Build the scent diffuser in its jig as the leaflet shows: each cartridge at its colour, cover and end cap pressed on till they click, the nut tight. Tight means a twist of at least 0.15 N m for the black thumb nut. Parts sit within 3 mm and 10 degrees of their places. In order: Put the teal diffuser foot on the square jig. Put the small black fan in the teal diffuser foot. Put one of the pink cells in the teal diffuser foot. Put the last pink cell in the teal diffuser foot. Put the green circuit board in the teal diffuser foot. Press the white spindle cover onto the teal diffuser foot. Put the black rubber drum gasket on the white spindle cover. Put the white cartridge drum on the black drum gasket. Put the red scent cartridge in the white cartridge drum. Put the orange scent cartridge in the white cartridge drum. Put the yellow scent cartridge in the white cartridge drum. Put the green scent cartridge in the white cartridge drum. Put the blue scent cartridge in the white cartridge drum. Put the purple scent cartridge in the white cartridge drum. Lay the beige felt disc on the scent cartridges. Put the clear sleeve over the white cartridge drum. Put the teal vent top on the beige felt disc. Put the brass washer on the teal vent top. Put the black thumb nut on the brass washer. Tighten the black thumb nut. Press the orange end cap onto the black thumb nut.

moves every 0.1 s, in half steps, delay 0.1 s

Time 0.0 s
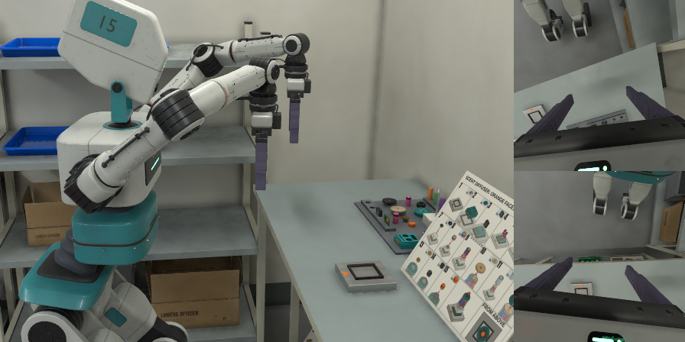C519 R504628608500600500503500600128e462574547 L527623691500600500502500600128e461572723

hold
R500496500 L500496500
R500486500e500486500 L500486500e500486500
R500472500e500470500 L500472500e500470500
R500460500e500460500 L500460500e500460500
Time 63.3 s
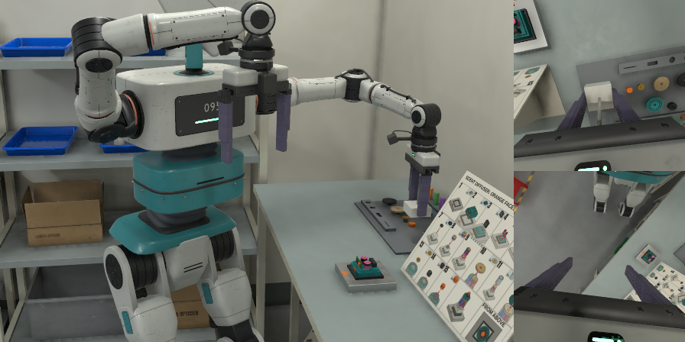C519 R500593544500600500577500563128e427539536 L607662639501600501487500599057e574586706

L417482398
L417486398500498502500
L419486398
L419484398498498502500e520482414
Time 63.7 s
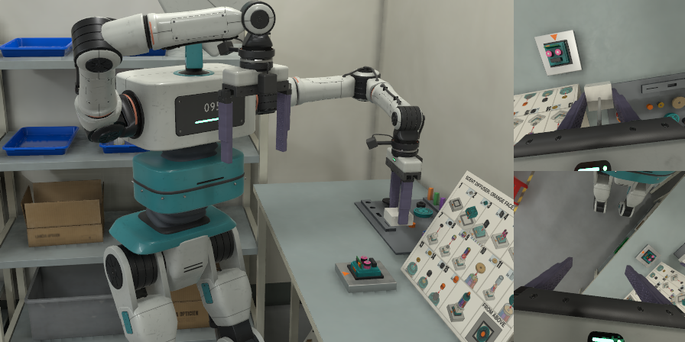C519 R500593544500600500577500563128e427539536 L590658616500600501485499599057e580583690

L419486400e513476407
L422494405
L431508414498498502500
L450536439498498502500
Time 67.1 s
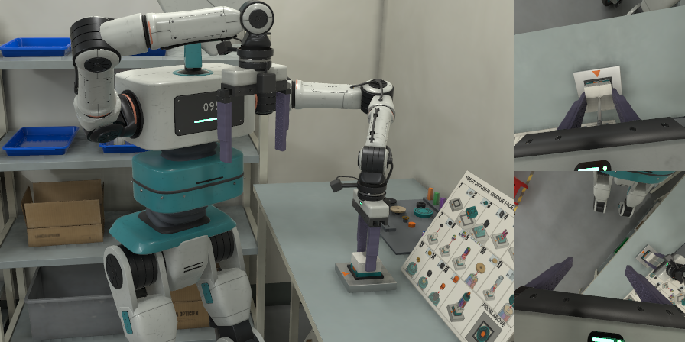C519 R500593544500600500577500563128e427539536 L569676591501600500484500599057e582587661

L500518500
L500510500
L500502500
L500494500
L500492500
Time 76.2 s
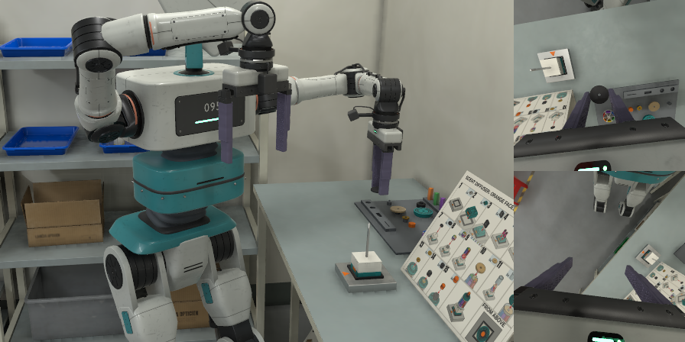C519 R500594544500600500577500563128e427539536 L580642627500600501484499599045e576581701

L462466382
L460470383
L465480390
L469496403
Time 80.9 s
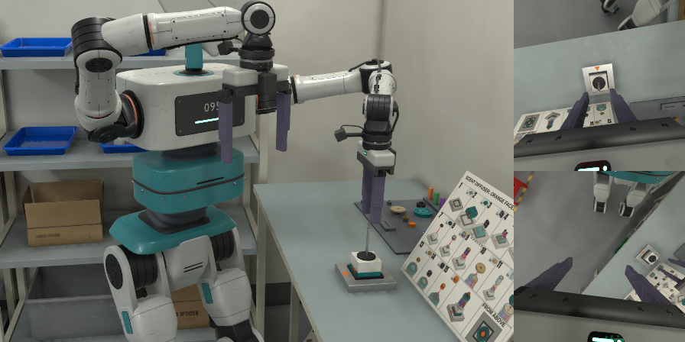C519 R500593544500600500577500563128e427539536 L571641593501600500485500599051e581572669

L573502571500512500500
L588526583500514500500
L591538587502516500500e493526580
L591538587502518500500e488520573
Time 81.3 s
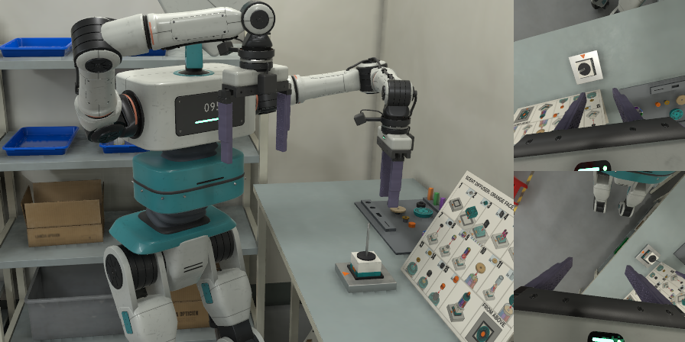C519 R500593544500600500577500563128e427539536 L585641606500600499493501600064e581576682

L591536587500518500500
L591536587500516498500
L591538587500516498500
L589542585502516498500
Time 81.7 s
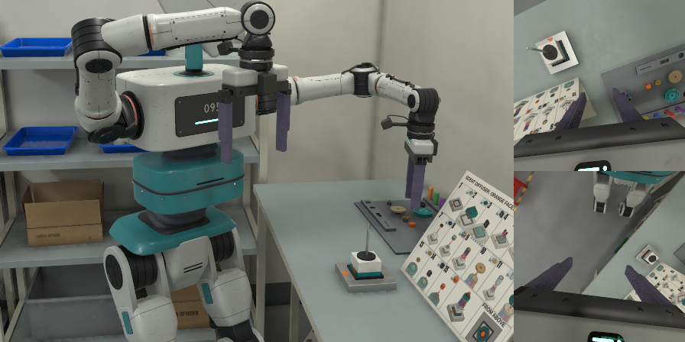C519 R500593544500600500577500563128e427539536 L607650629500600499508501600064e577583699

L579556573502514498500
L561572557500510498500
L539582536500506498500
L520580517500504498500e503508490
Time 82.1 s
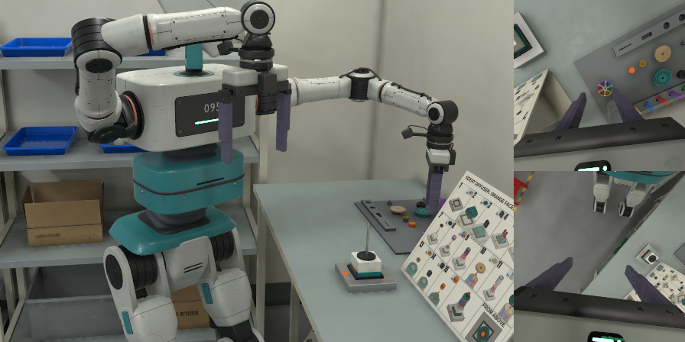C519 R500593544500600500577500563128e427539536 L622661643499600500517500599064e576586702

L505562505e503504490
L502540500
L500520500
hold
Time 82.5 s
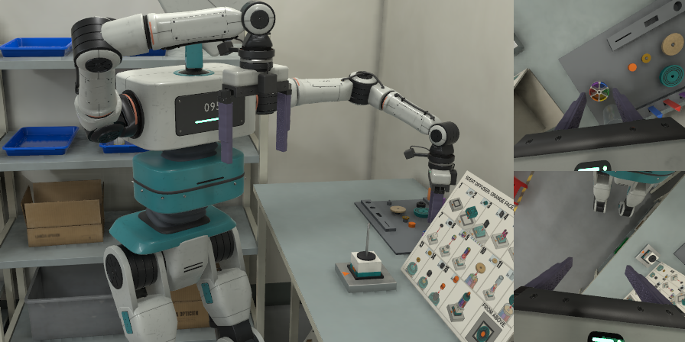C519 R500594544500600500577500563128e427539536 L624675645500600500519500598064e577588700

hold
hold
L500500498
hold
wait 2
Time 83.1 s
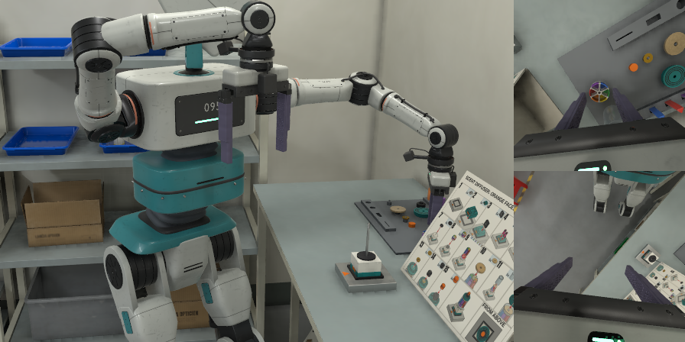C519 R500593544500600500577500563128e427539536 L624676645500600500519500598064e577588700

L500516500
L500530498
L500534500
L500528500
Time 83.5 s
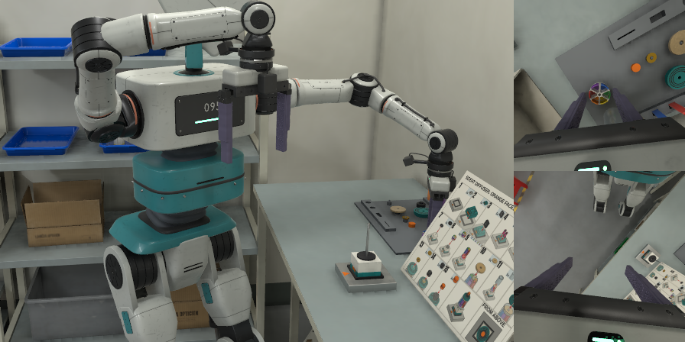C519 R500593544500600500577500563128e427539536 L624680645500600500518500598064e577589699

L500516500
hold
L500500500
L500500500500500500476
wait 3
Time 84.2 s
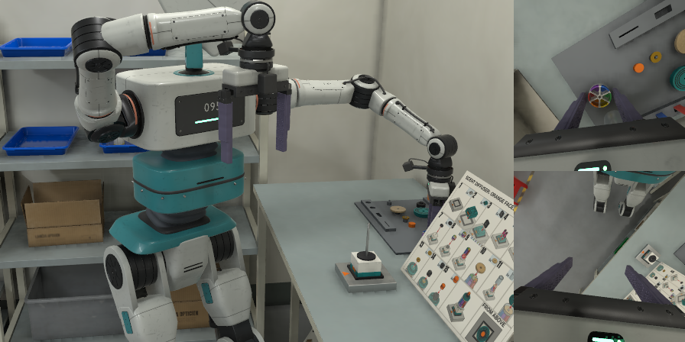C519 R500593544500600500577500563128e427539536 L624683645500600500519500598064e578589697

hold
hold
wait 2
L500484500
L496464497
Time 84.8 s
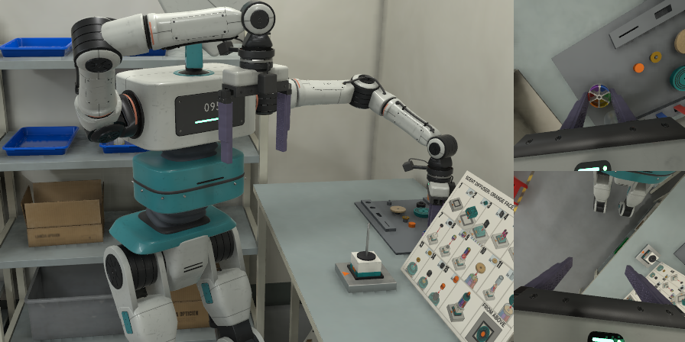C519 R500593544500600500577500563128e427539536 L624683645500600500519500598050e577589698

L485436490500496500500
L469416478500492500500
L445416460500488502500
L425430445502482502500
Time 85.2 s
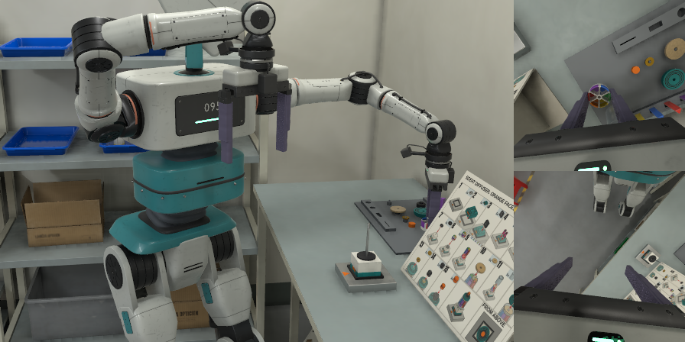C519 R500593544500600500577500563128e427539536 L620668641501600499514500599050e576586702

L414440436502478502500e504480484
L411442431500478502500e510478473
L413444427500480502500e511476467
L415446426500480502500
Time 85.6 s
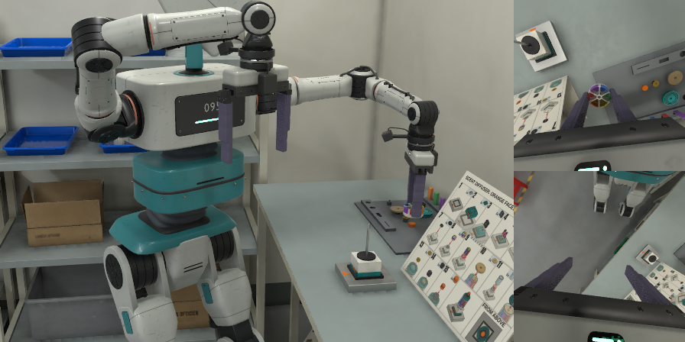C519 R500593544500600500577500563128e427539536 L603655629501600500500500600050e577583699

L418444422500478502500
L422444419500478502500
L425444417500478502500
L429448417500478502500e503458418
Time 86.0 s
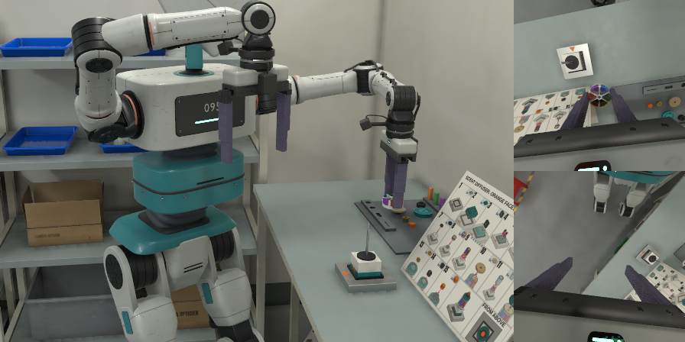C519 R500593544500600500577500563128e427539536 L586643611500600500484500599050e580577686

L436462423500480500500e499464421
L446484434498484500500e497480433
L462520454498490502500
L479548475498494502500
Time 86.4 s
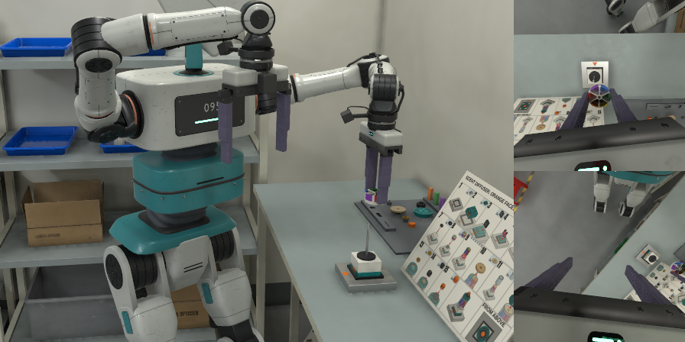C519 R500593544500600500577500563128e427539536 L572635594501600501469500595050e580570669

L493550491
L500536498
L500518500500500500500
hold
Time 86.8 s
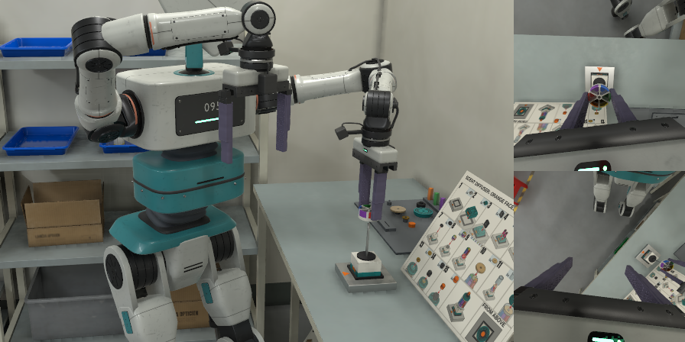C519 R500593544500600500577500563128e427539536 L569645591500600500467500594050e581574665

L500500500
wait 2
L500506500
L502514500
L502516500
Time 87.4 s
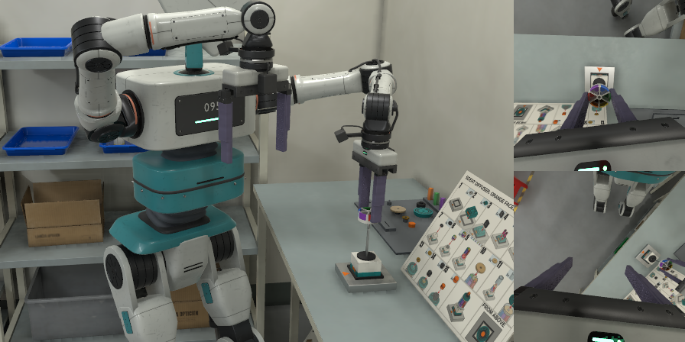C519 R500593544500600500577500563128e427539536 L569646591500600500467500594050e581575665

L500514500
hold
hold
L500500500
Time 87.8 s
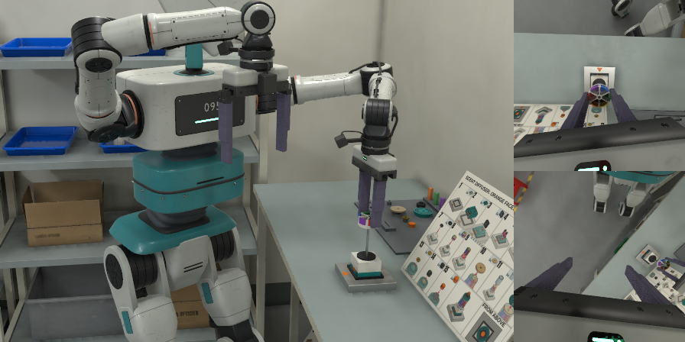C519 R500593544500600500577500563128e427539536 L569648591500600500467500594050e581575665

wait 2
L500516500
L500534500
L500554500
L500566500e503522496
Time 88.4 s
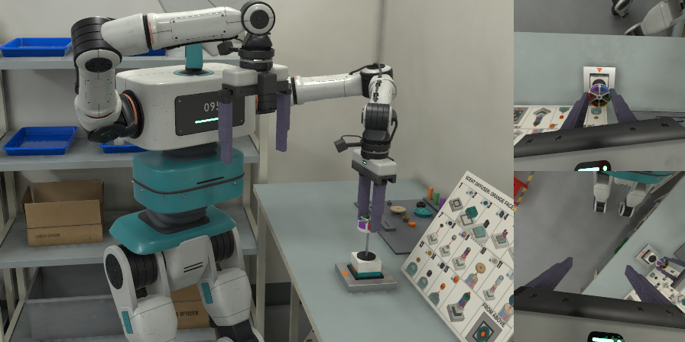C519 R500593544500600500577500563128e427539536 L569652591500600500467500594050e581577665

L500562500e501520492
L500552500e501516494
L500538500
L500524500
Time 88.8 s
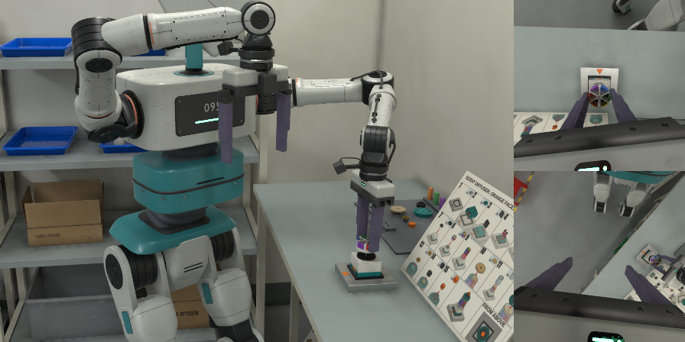C519 R500594544500600500577500563128e427539536 L569667591500600500467500594050e582582663

L500510500
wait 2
L500502500500500500510
L500502500500500500507
hold
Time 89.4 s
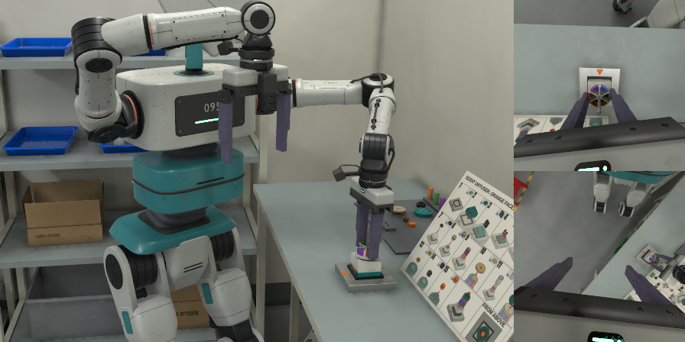C519 R500593544500600500577500563128e427539536 L569669591500600500467500594050e582583663

hold
hold
hold
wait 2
L500482500
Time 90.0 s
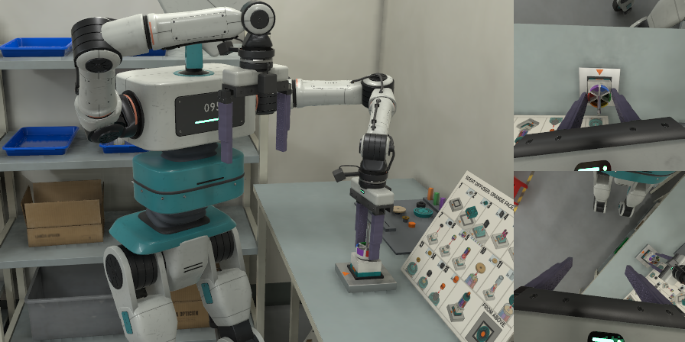C519 R500593544500600500577500563128e427539536 L569669591500600500467500594057e582583663

L500462500
L500430500
L500404500
L503390505e494452513
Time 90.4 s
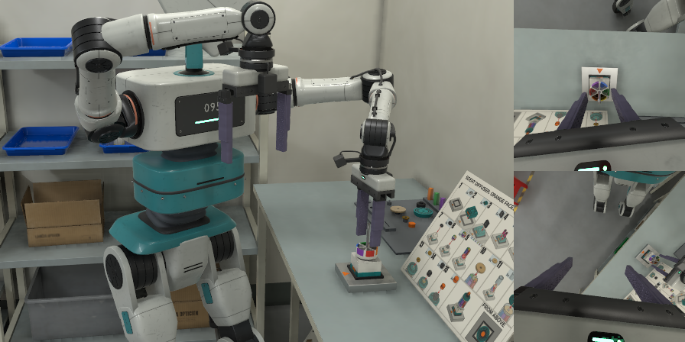C519 R500593544500600500577500563128e427539536 L569654591500600500467500594057e582578665

L510394514500500500471
L529422536500502500500
L548460559
L566492580502504500500
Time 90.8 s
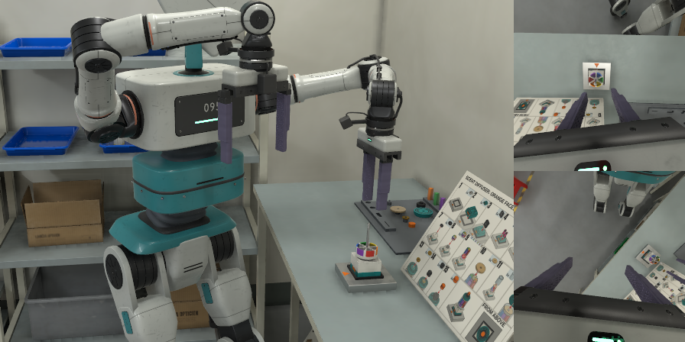C519 R500593544500600500577500563128e427539536 L575637599500600499468501595057e581572674

L576514593502504500500
L579522598502504500500
L579520598502504500500
L578520595502504498500e479522576
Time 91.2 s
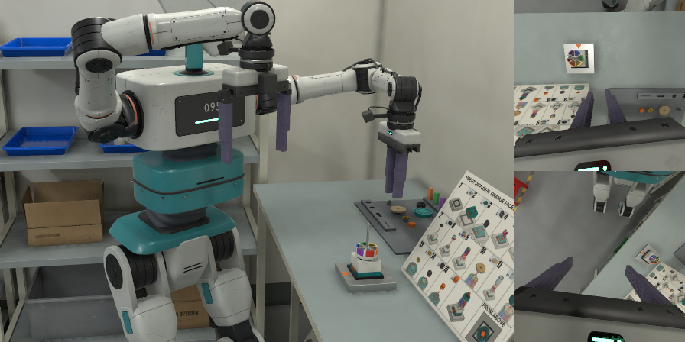C519 R500593544500600500577500563128e427539536 L590640617499600499471500596028e579578690

L578520595500504498500e477518567
L578520595500506500500
L579520598
L579520598502504498500
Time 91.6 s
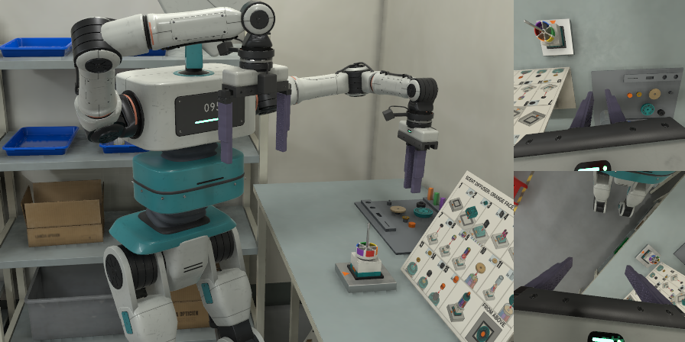C519 R500594544500600500577500563128e427539536 L609645642499600499474501597028e573584708

L580520596502506498500
L580520596
L578520595500504498500
L578518595500506498500
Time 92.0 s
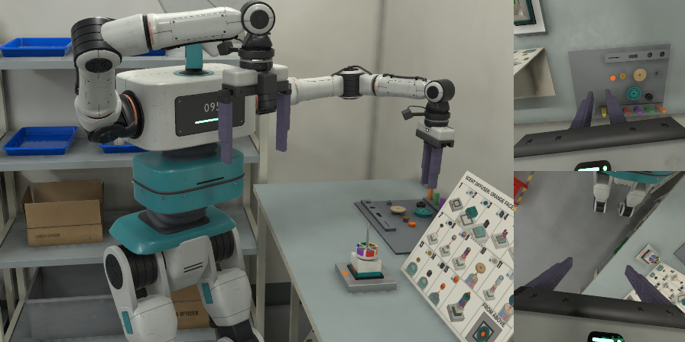C519 R500593544500600500577500563128e427539536 L626649664499600499478501598028e570587713

L580520596
L575532587502504498500
L566544578503504496500
L547558553
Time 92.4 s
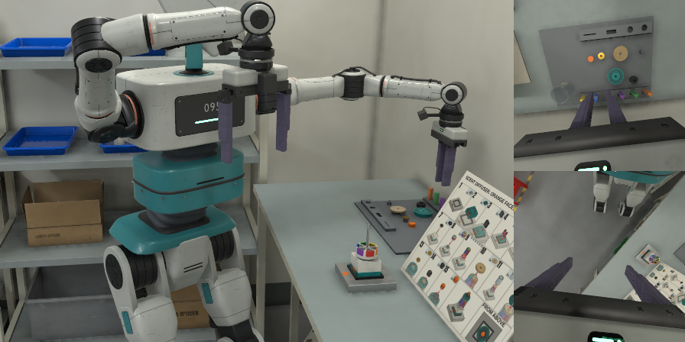C519 R500593544500600500577500563128e427539536 L642656684499600499481500598028e572587710

L527568526
L511558508500502498500
Re498500500 L504538501e503498492
L502518498
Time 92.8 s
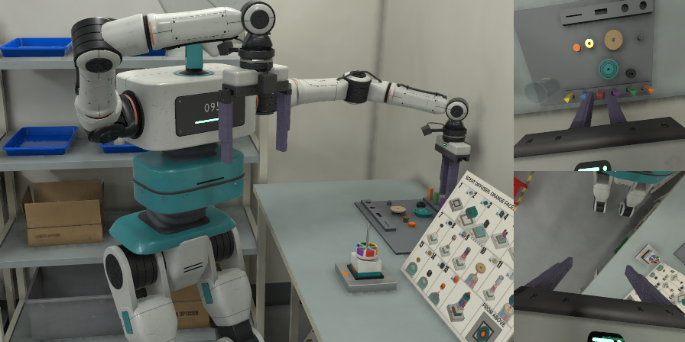C519 R500593544500600500577500563128e427539536 L645669688499600500482500598028e574588706

hold
hold
hold
hold
L500512500
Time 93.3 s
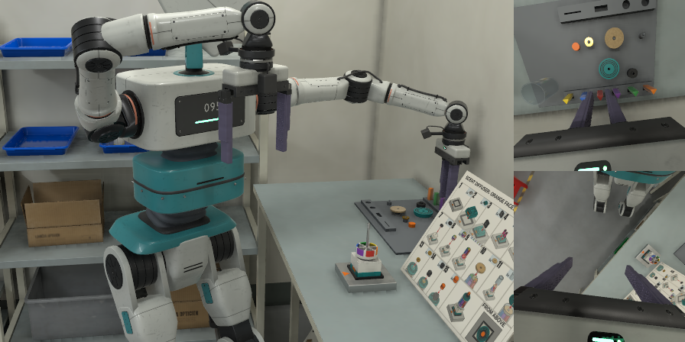C519 R500593544500600500577500563128e427539536 L645669687500600500482500598028e574588706

L500526500500502500500
L500530502
L500524500
L500514500
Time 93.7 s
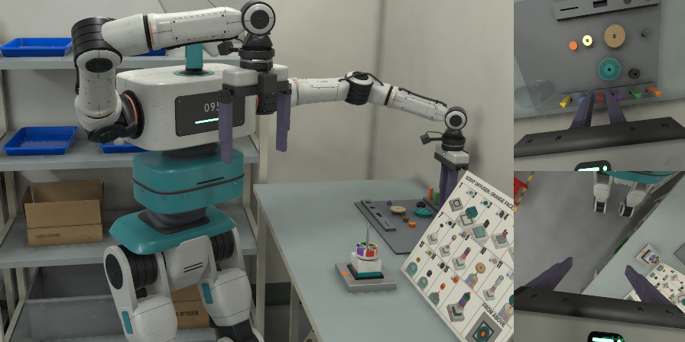C519 R500593544500600500577500563128e427539536 L645675688500600500483500599028e574589705

hold
hold
L500500500502500500479
hold
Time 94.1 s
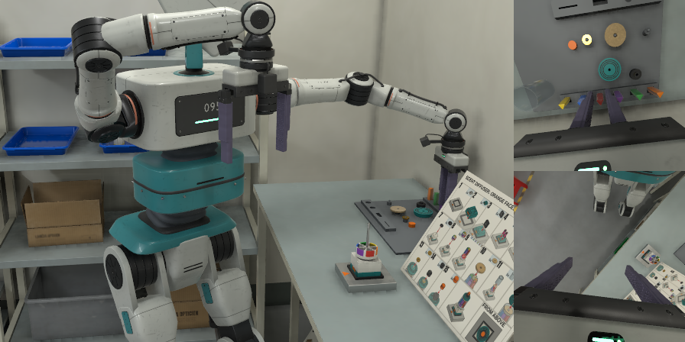C519 R500593544500600500577500563128e427539536 L645675688500600500483500599028e574589705

hold
hold
hold
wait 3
L500482500
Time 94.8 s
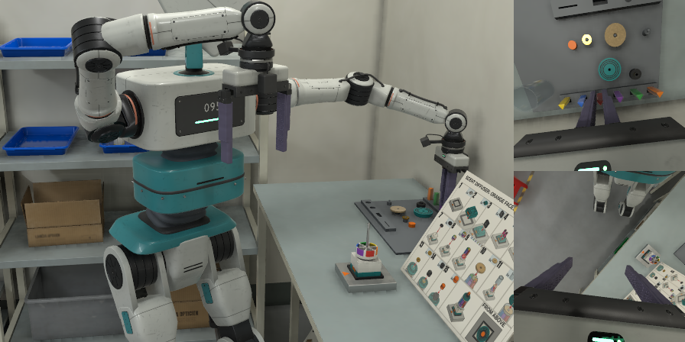C519 R500593544500600500577500563128e427539536 L645675687500600501483499599015e575589704

L500458500
L500426500498502500500
L497400495500506500500
L485396480500526500500
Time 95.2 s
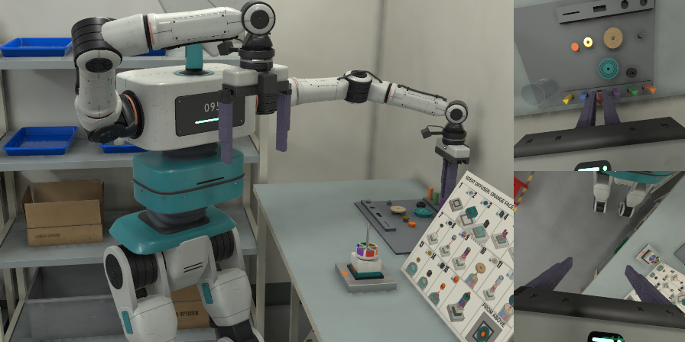C519 R500593544500600500577500563128e427539536 L645666687500600500484500599015e573587707

L471410460500550500500
L456440441502576500500
L445466428502596502500
L440478421502604502500
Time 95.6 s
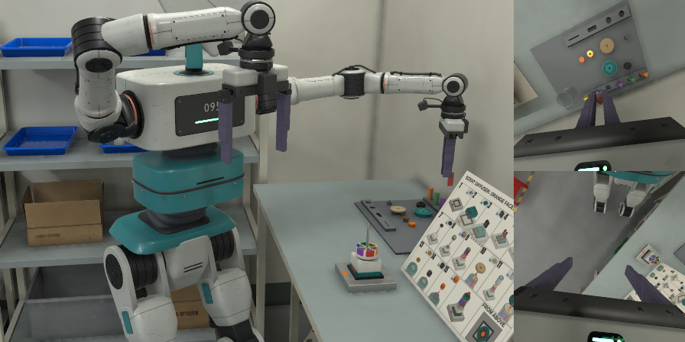C519 R500593544500600500577500563128e427539536 L639647679501600500520500598015e571586711

L440480419500606502500
L440480419500606502500
L438480419500606502500
L440480419500604502500e509486479
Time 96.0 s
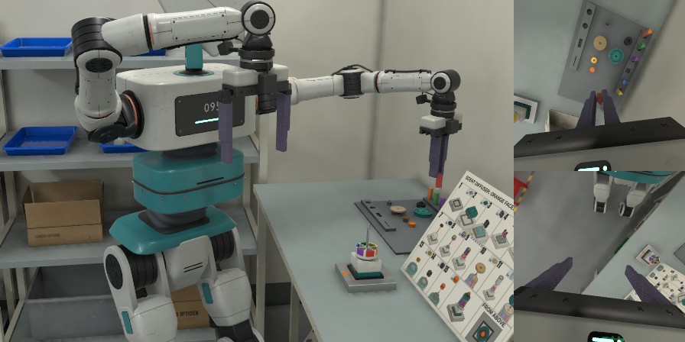C519 R500593544500600500577500563128e427539536 L625642659501600501589499545015e571585711

L440480419500604502500e512480473
L440478419500604502500
L440478421500604502500
L442480421500604502500
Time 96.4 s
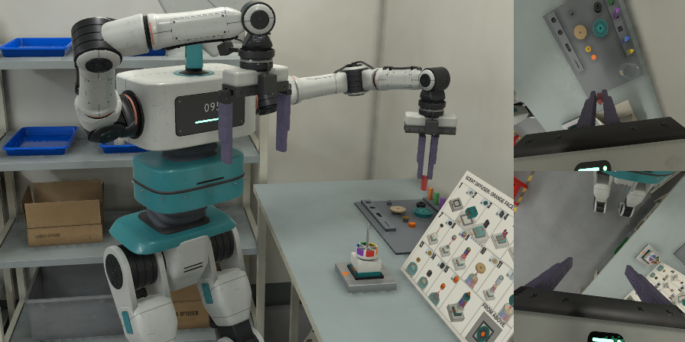C519 R500594544500600500578500563128e427539536 L613637644501600501597499476015e574582706

L442480421500604500500
L440480421498604500500e514476454
L440480421498604502500e513472447
L442478419500606502500
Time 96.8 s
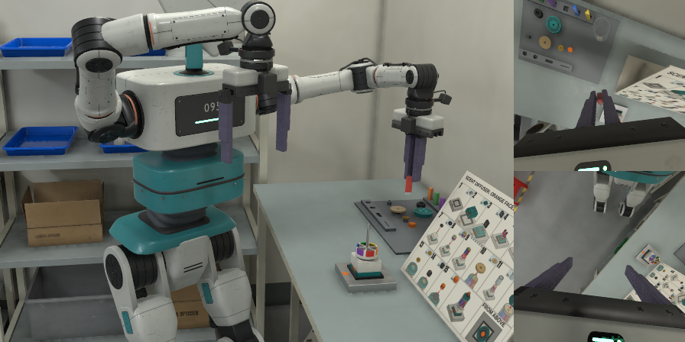C519 R500593544500600500577500563128e427539536 L599632624501600500541500409015e578576693

L442480419500606500500
L442480421498604500500
L440480421498604502500e505480434
L440480421498604502500e500474425
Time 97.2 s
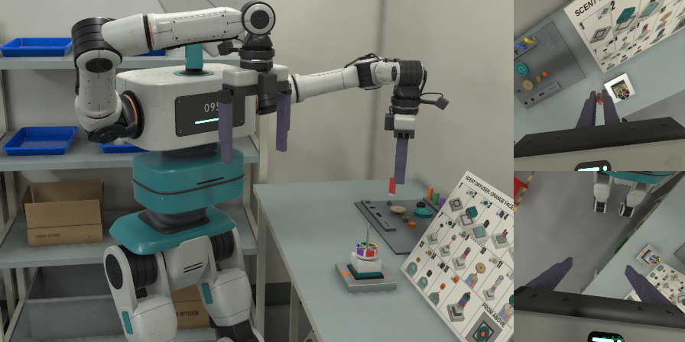C519 R500593544500600500577500563128e427539536 L586628606501600500462500408015e580572678

L442482421500602500500
L446490426498596500500
L452504435498586502500
L468534455498562502500
